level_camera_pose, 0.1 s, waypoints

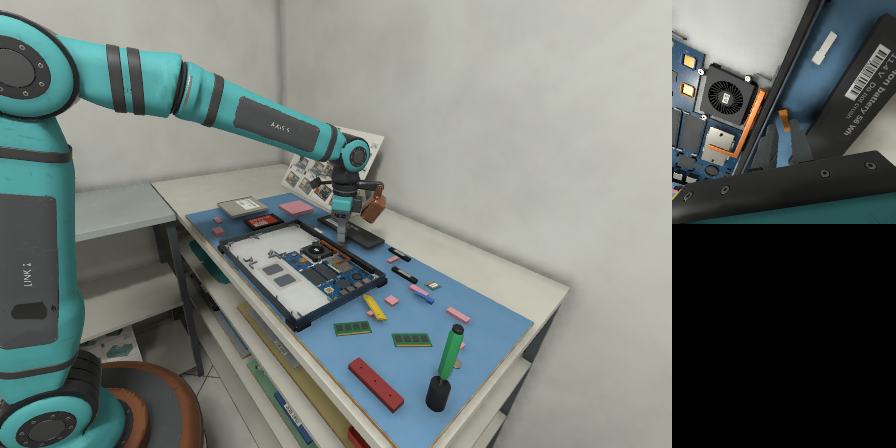R 36 382 728, 0 100 0, 19 0 98, 18. Camera 431, 2 43 90, 100 -5 0
R509595432500600500519500598018

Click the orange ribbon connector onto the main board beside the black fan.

R509597432500600500521501598022
